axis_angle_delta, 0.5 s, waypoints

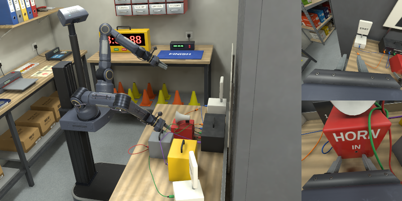R 620 -70 827, 81 0 -59, 1 -100 0, 64. L 506 363 1147, 81 14 -57, 17 -99 0, 32. Base. Camera 1005 -1769 1957, -26 86 -45, 97 25 -8

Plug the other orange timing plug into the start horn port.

right position: 1.2 0.0 0.2; rotation: -0.09 -0.97 0.23 0.8
left position: 0.0 0.0 0.0
base: 0.0 0.0 0.0
